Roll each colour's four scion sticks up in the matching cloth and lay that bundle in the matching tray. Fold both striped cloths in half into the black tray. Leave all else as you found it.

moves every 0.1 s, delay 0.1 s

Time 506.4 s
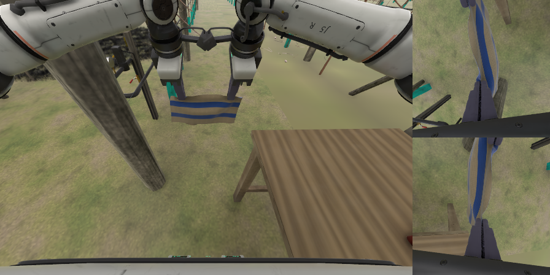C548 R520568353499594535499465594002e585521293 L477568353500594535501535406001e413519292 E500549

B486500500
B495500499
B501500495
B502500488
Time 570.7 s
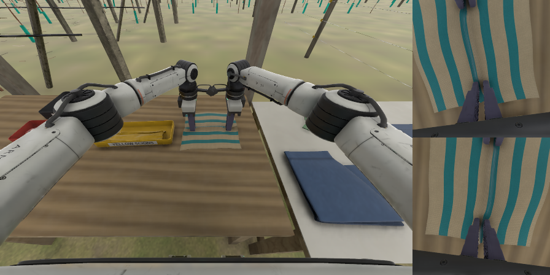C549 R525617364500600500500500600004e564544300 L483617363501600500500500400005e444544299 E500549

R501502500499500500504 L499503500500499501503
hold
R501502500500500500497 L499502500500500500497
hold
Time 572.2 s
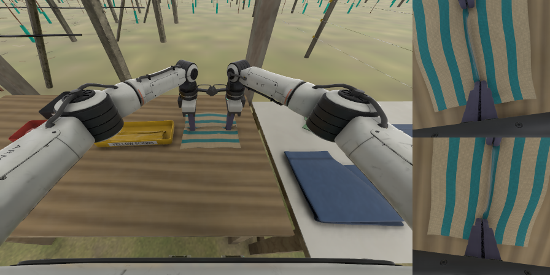C549 R525617364499600500500500600002e564544300 L483617363500600500501500400002e443544299 E500549

R501489500502499499500 L499490500502499501500
R501482500503500500500 L499483500503499500500
R501478500504500500500 L499478499504499500500
R501473499505500500500 L499473499505500500500
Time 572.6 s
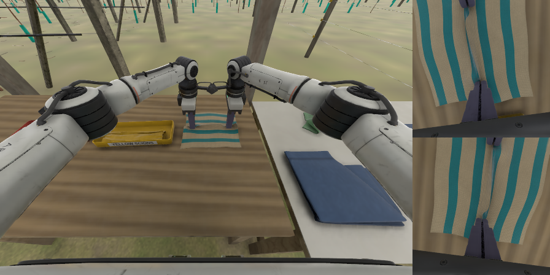C549 R525612364500600504499496600002e569541299 L483612363500600504502504400002e437541300 E500549

R500468499505500500500 L500468500505500500500
R500466499506500500500 L500465499506500500500
R500465499506500500500 L499465499506500500500e486478499
R499465498506500500500 L498466499506500500500e486479498
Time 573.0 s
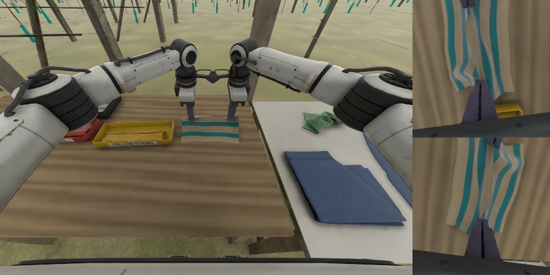C549 R525595363500599514499486599002e576534298 L482595363500599514502514401002e430533299 E500549

R499466497507500500500 L498466498507500500500
R498468496507501500500 L498467496507500500500
R497469494506501500500 L497469494506501500500
R496470491506500500500 L495470491506501500500
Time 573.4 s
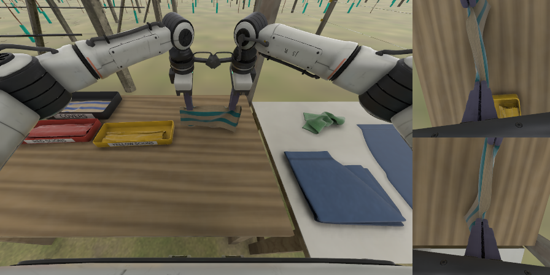C549 R524583362500597524500476597002e581527297 L482583361500597523501523403002e423527298 E500549

R495472486506500500500 L494471488506500501500
R494473483506501500500 L493473484506500501500
R493475482505501499500 L493476483505501500500e481487492
R496486488503500499500 L495486489503501500500
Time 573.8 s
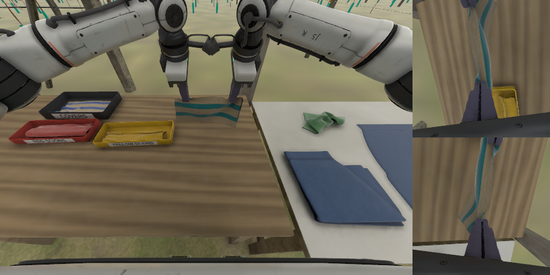C549 R522570355500594533500467594002e585521294 L479570355500594533500533406002e415521295 E500549

R499496496501500500500 L498496496
R501501501
hold
hold
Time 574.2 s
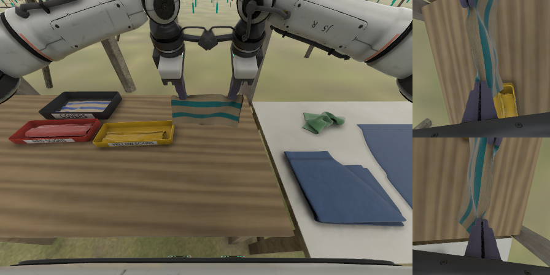C549 R521568353500594534500466594002e585521294 L478568353500594534500534406002e414520294 E500549

hold
hold
hold
hold
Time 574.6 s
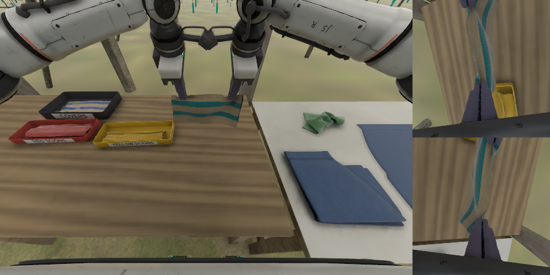C549 R521568353500594534500466594002e585521294 L478568353500594534500534406002e414520294 E500549

hold
B500500498
B499500493
B499500486
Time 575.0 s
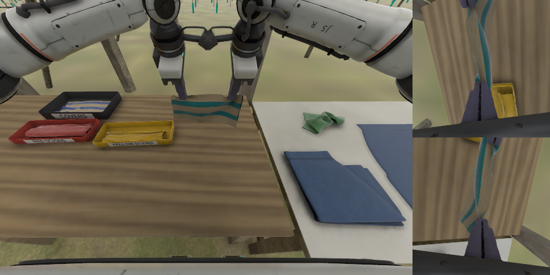C549 R521568353500594534500466594002e586521294 L478568353500594534500534406002e415520294 E500549

B499500479
R501500500 B498500473
B497500467
L501499500 B497500461
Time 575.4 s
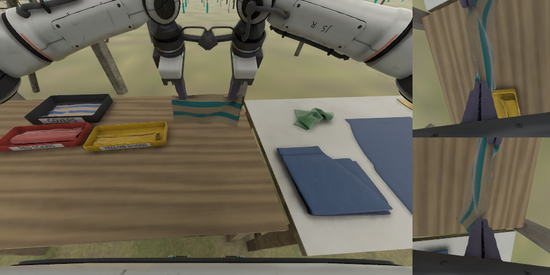C549 R521568353500594534500466594002e586521293 L478568353500594534500534406002e415520295 E500549

R501500500 B496500455
B496500449
R501500499 B496500443
L500500500 B495501439
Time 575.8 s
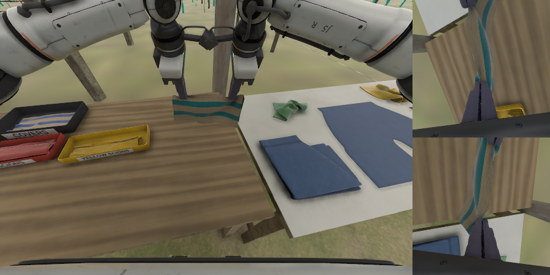C549 R521568353500594535500465594002e587521292 L479568353500594534500534406002e417520296 E500549

R501500500 B495501435
B495500431
L500500500 B494500427
L501500500 B494500424
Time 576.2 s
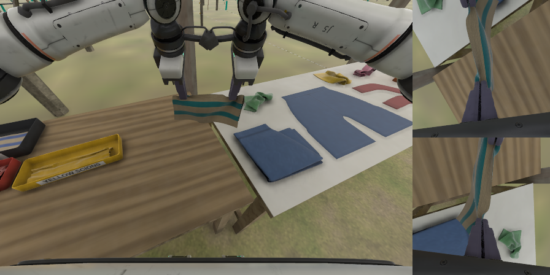C549 R521568353500594535500465594002e588521291 L479568353500594534500534406002e417520296 E500549

B494501422
B494501420
B494500419
R501500500 B494500418
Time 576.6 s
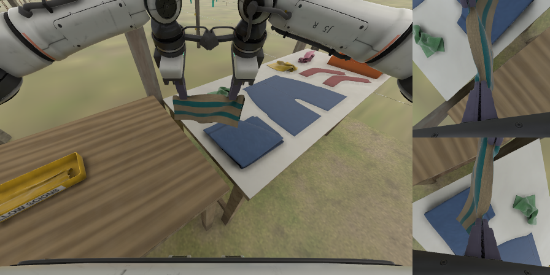C549 R521568353500594535500465594002e588521291 L479568353500594534500534406002e418520297 E500549

B493501418
B493501418
B494500419
L500500500 B494500420
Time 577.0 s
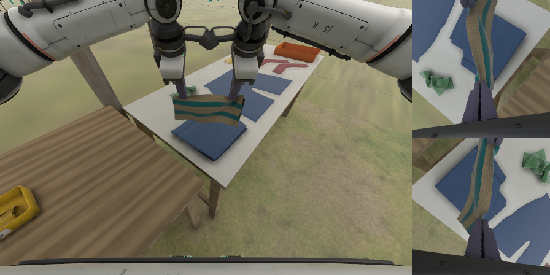C549 R522568353500594535500465594002e588521291 L479568353500594534500534406002e418520297 E500549

B494500422
B494501425
B494501428
B495500431
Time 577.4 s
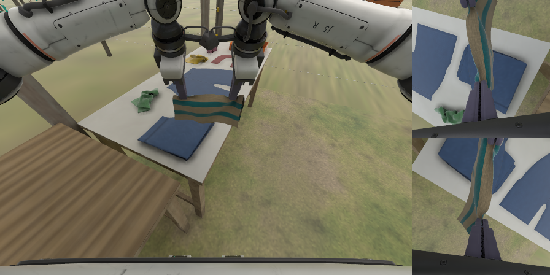C549 R522568353500594535500465594002e588521291 L479568353500594534500534406002e417520296 E500549

B495500436
R500500500 B495500440
B496500445
B497500450
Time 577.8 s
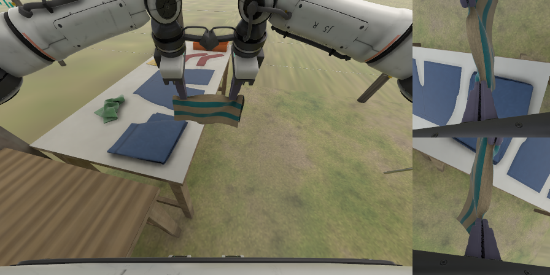C549 R521568353500594535500465594002e587521292 L479568353500594534500534406002e417520296 E500549

L499500500 B497501456
B497501461
B497500467
R499500500 L499500500 B498500474
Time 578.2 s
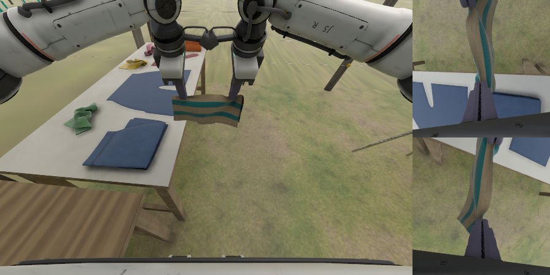C549 R521568353500594535500465594002e587521293 L479568353500594534500534406002e416520295 E500549

B498500481
B499500488
R499500500 L499500500 B500500494
L499500500 B498500499
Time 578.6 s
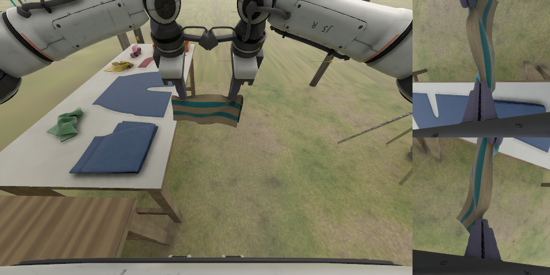C549 R521568353500594535500465594002e585521294 L478568353500594534500534406002e414520294 E500549

B493500500
R500499499 B486500500
B479500500
B472500500
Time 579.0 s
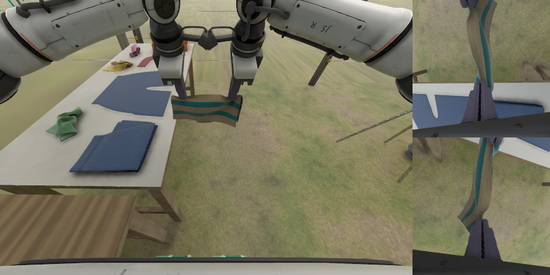C549 R521568353500594534500466594002e585521293 L478568353500594534500534406002e414520292 E500549

B466500500
B461500500
B456500501
B451500501
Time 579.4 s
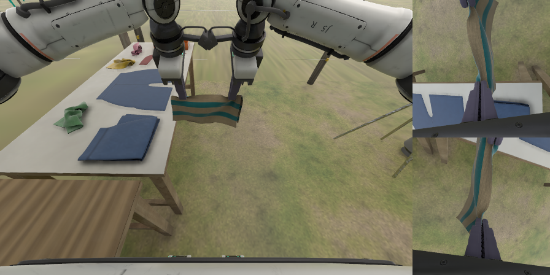C549 R521568353500594534500466594002e585521291 L478568353500594534500534406002e414520291 E500549

B446500500
B442500500
B438500500
B435500501
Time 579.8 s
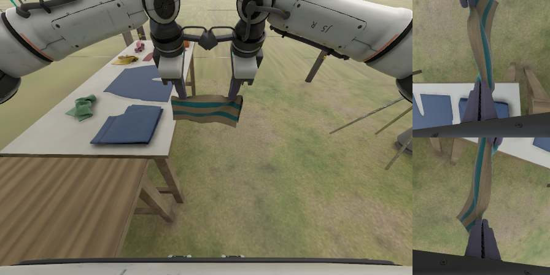C549 R521568353500594534500466594002e585521290 L478568353500594534500534406002e414520290 E500549

B433500501
B431500500
B430500500
B429500501
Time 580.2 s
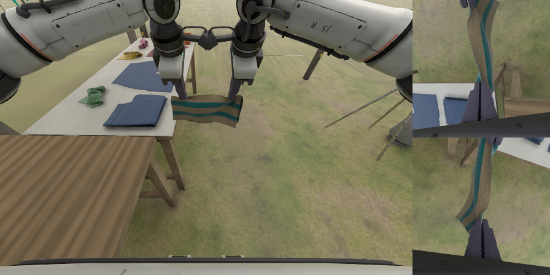C549 R521568353500594534500466594002e585521290 L478568353500594534500534406002e414520290 E500549

B429499501
B430500500
B431500500
B432500500
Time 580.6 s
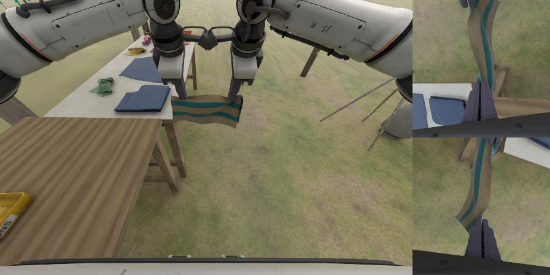C549 R521568353500594535500465594002e585521294 L478568353500594534500534406002e414520294 E500549

B435500501
B438500501
B442500500
B446500500
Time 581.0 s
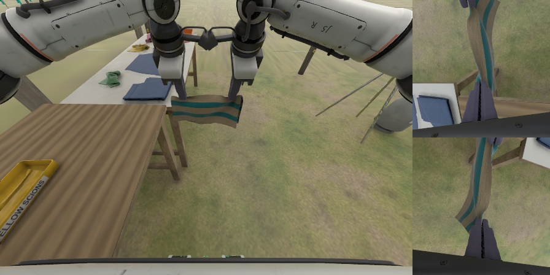C549 R521568353500594535500465594002e585521294 L478568353500594534500534406002e414520294 E500549

B450500500
B455500501
B461500501
B466500500
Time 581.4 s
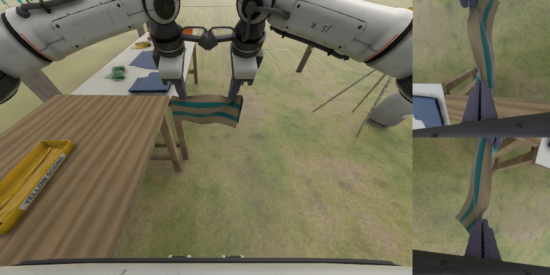C549 R521568353500594535500465594002e585521292 L478568353500594535500535406002e414520292 E500549

B472500500
B479500500
B485500500
B492500500
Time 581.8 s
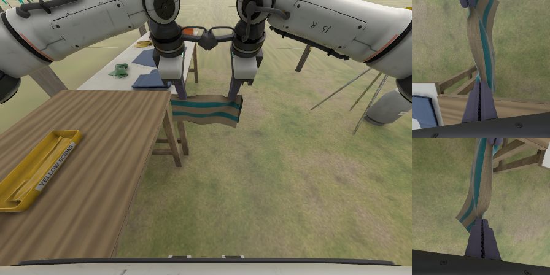C549 R521568353500594535500465594002e585521294 L478568353500594534500534406002e414520294 E500549

hold
hold
hold
hold
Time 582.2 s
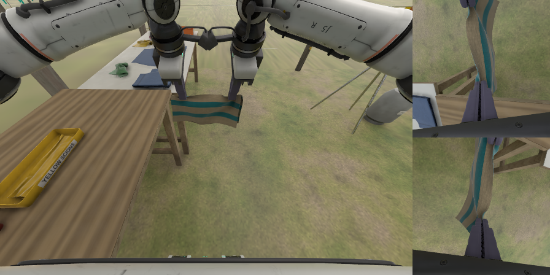C549 R521568353500594534500466594002e585521294 L478568353500594534500534406002e414520294 E500549

hold
hold
hold
hold
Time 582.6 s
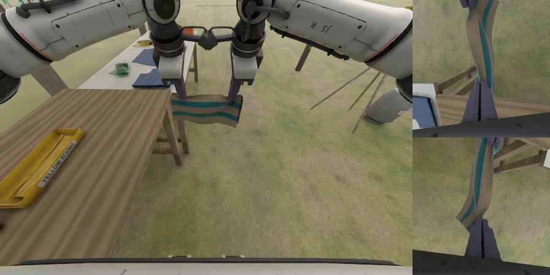C549 R521568353500594535500465594002e585521294 L478568353500594534500534406002e414520294 E500549

hold
hold
R500500500
hold
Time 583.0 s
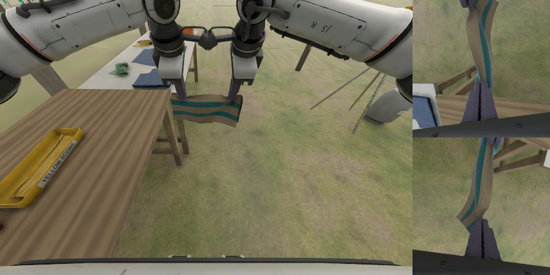C549 R521568353500594535500465594002e585521294 L478568353500594534500534406002e414520294 E500549

hold
hold
hold
hold
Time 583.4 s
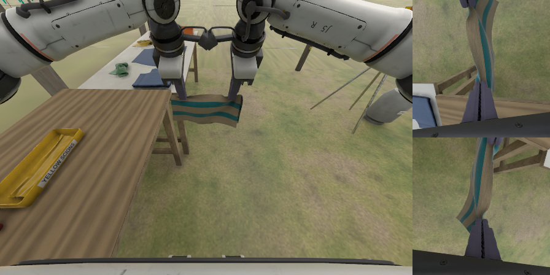C549 R521568353500594535500465594002e585521294 L478568353500594534500534406002e414520294 E500549

hold
hold
hold
hold
B500500501
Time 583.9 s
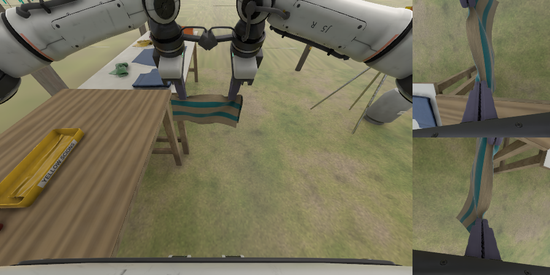C549 R521568353500594535500465594002e585521294 L478568353500594534500534406002e414520294 E500549

B501500506
B501500512
B502500519
B502500526
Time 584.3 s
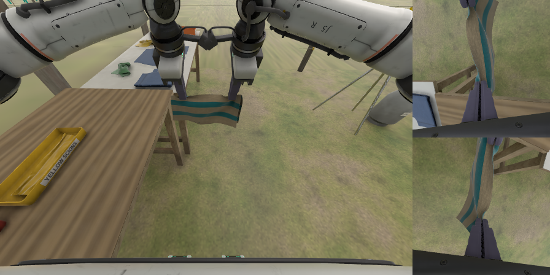C549 R521568353500594534500466594002e584521295 L478568353500594534500534406002e413520293 E500549

R499500500 L499500500 B503500533
B504500539
B504500545
L499500500 B504500550
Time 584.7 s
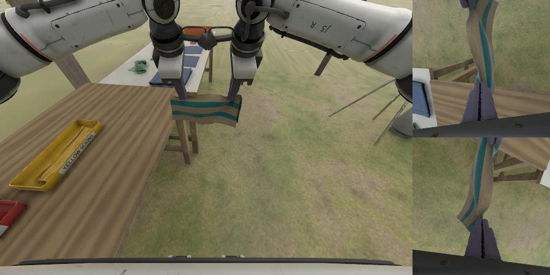C549 R521568353500594534500466594002e585521294 L478568353500594534500534406002e414520294 E500549

B505500556
R499500500 B506501561
B506501565
B506500569
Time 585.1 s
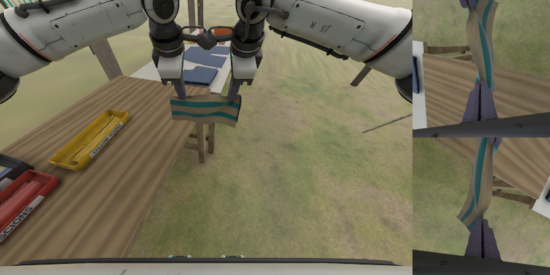C549 R520568353500594534500466594002e582521297 L478568353500594534500534406002e411520292 E500549

B506500573
B507501575
L499500500 B507501578
L499500500500499500500 B507500580
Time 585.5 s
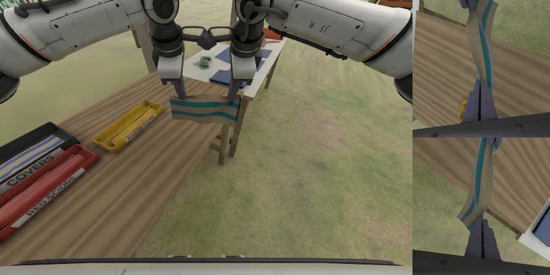C549 R520568353500594534500466594002e582521297 L478568353500594534500534406002e411520292 E500549

B507500581
R500499500 L500500500 B507501582
B508501583
R499500500500499500500 B508500582
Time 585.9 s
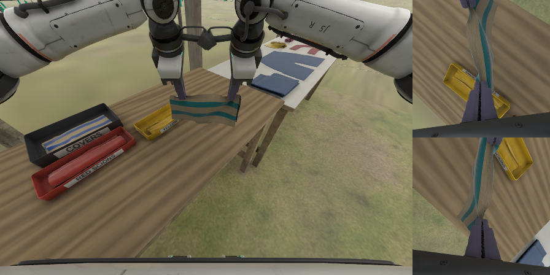C549 R520568353500594534500466594002e581520298 L478568353500594534500534406002e411520292 E500549

B507500581
B507501579
B507501577
B507501575
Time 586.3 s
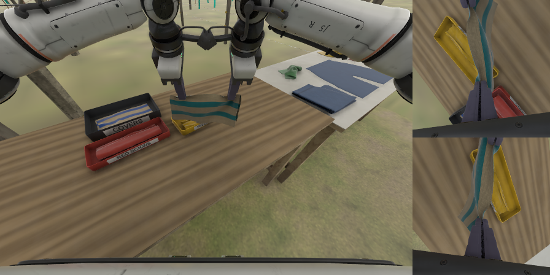C549 R520568353500594534500466594002e582521297 L478568353500594534500534406002e411520292 E500549

B506500572
B506500568
B505500564
R501500500 B505500559
